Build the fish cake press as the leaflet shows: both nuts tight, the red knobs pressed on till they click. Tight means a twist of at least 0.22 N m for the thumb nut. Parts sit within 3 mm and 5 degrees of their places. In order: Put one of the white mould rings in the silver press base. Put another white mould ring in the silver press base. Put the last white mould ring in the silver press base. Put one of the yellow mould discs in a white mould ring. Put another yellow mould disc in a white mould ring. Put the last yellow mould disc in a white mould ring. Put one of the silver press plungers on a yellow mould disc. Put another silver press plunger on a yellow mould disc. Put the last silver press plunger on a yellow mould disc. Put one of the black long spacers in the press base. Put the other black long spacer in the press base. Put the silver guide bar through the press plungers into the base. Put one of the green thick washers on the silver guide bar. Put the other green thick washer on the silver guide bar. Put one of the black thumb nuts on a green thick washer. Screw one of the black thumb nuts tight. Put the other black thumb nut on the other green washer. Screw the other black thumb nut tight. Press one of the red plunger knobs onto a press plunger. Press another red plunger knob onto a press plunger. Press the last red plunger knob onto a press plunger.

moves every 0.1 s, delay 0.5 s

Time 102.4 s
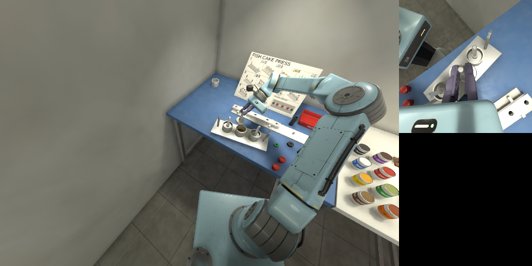C552 R553622371434562458445499584011e604560319

hold
R500501500
R500506500
R500511500499499500500
R500512500
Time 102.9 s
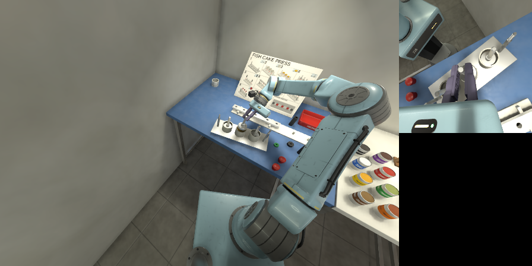C552 R554624368437562453440500580011e604560319

R500512500
R500516500e505510504
R500518500e505511504
R501512500e503507503
R500504500
hold
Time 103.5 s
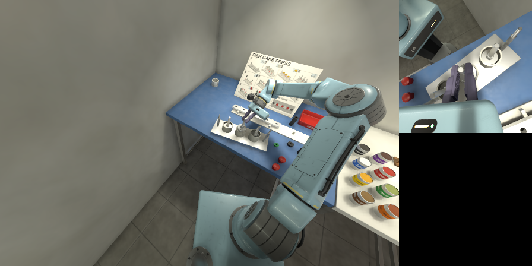C552 R554629368437561452439500579011e605563321

hold
R500502500500501500510
R500502500500500500508
hold
hold
R500499500
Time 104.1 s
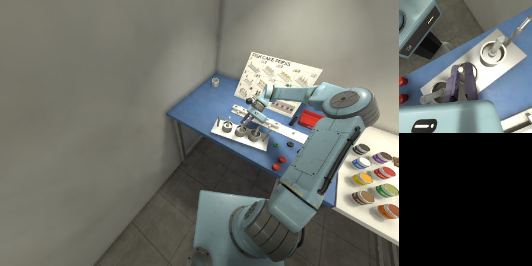C552 R554634368437561452439501579011e606566322

R499498501
R499490502
R500477501
R508470497502500497514
R521471492505500494500
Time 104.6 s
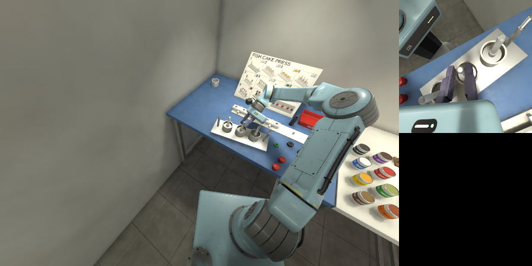C552 R554634368437561452439501579019e606566322

R535481486507500490500e503474471
R545497483509500488500e507478469
R550507482510500486500e506480469
R551509482510500486500
R552509482510500486500
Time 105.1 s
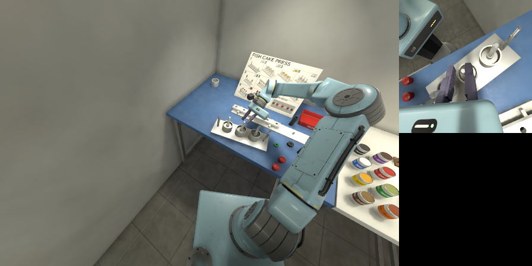C553 R557625368439564453439501579021e604558316

R552509481510500486500
R551509482511500485500
R551508482511500485500e502487471
R552508482510500486500
R553508482510500486500
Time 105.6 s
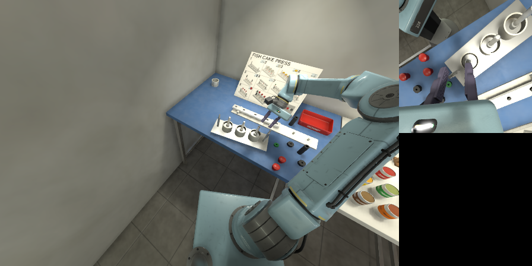C552 R582624359456584467439500580033e607547300

R550508483511500485500
R549510483511500486500
R542514485509500488500e506499482
R526519491505500493500
R512518497503500496500
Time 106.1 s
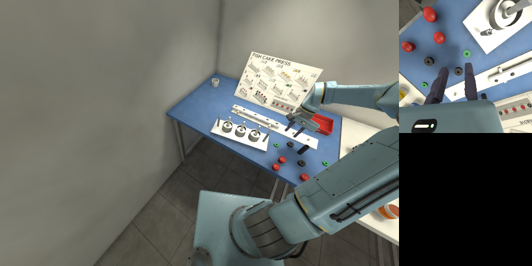C552 R610629349480597485439500579033e608540285

hold
hold
hold
hold
R500511500499501500500
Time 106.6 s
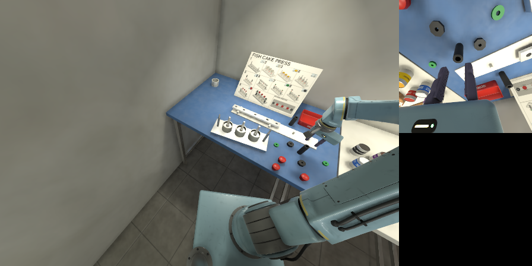C553 R631638342499600500439499579033e611540278

R499521501499501501500
R500524501
R500520499
R500511499
R500503500
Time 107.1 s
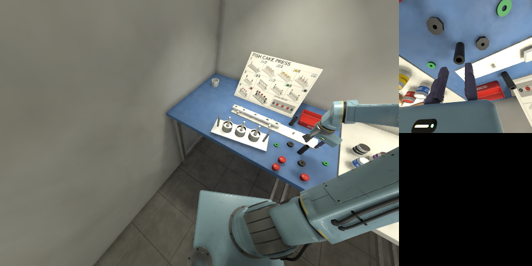C552 R632640342500600500439500580033e612541279

R500500500
R500500500500500500467
hold
hold
hold
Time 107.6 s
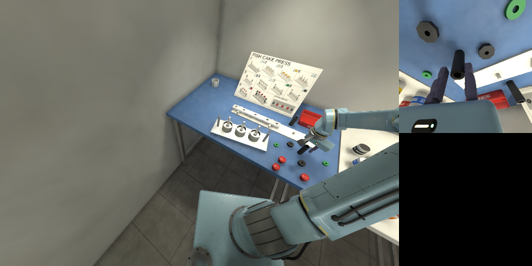C552 R631648342499600500439500580033e615545282

hold
hold
R499487501
R496473501
R489463503e483483491
R481460507e479481493
